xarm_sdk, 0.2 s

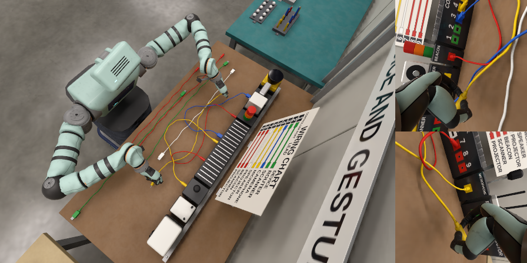R 582 -237 48, 14 -37 -92, 97 25 5, 2, tips 15 28 90, 15 49 92, 5 37 53. L 574 365 49, 15 39 -91, -94 33 -1, 2, tips 15 -28 90, 15 -48 91, 6 -37 53. Base. Camera 777 -259 1025, -17 33 -93, 81 59 6
right.set_servo_cartesian([581.7, -237.0, 48.2, 176.9, 22.9, 103.3])
right.set_gripper_position(23)
right.move_thumb(14.8, 28.2, 89.6)
right.move_index(15.2, 48.6, 91.5)
right.move_middle(5.3, 37.3, 53.1)
left.set_servo_cartesian([574.4, 365.1, 48.8, -179.2, 24.4, -108.9])
left.set_gripper_position(24)
left.move_thumb(14.9, -27.9, 89.7)
left.move_index(15.3, -48.3, 91.3)
left.move_middle(5.6, -37.3, 53.0)
base.move(0.0, 0.0, 0.0)

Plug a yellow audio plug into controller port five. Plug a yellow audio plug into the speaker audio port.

right.set_servo_cartesian([595.0, -181.7, 74.6, 174.6, 21.7, 114.4])
right.set_gripper_position(4)
right.move_thumb(15.8, 37.3, 85.6)
right.move_index(17.2, 39.6, 86.5)
right.move_middle(5.3, 37.6, 53.0)
left.set_servo_cartesian([588.1, 362.8, 75.0, -179.2, 24.3, -120.4])
left.set_gripper_position(2)
left.move_thumb(15.9, -36.9, 85.7)
left.move_index(17.3, -39.3, 86.3)
left.move_middle(5.6, -38.3, 53.0)
base.move(0.0, -0.1, 0.0)
